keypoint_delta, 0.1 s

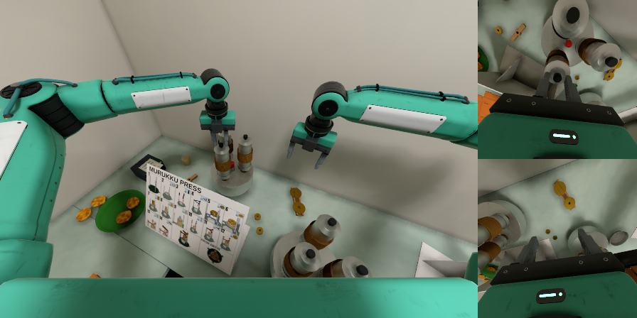R 217 395 363, 0 100 -1, 86 0 -52, 83. L -68 394 449, 0 100 0, 100 0 -3, 30. Base. Head 0 47. Camera 718, 0 73 68, 100 0 0

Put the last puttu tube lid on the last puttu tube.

R500500500 L494476497504500501495500501 B500500500
